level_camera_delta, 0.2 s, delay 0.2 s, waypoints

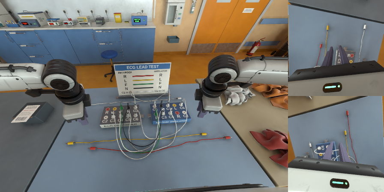R 274 388 268, 23 96 12, -22 18 -96, 24. L -270 388 230, -24 97 9, -33 -17 93, 24. Base. Head -4 46. Camera 536, 0 72 70, 100 0 0

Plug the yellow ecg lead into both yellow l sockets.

R520515481493493485500 L460515476492507515500 B499500500
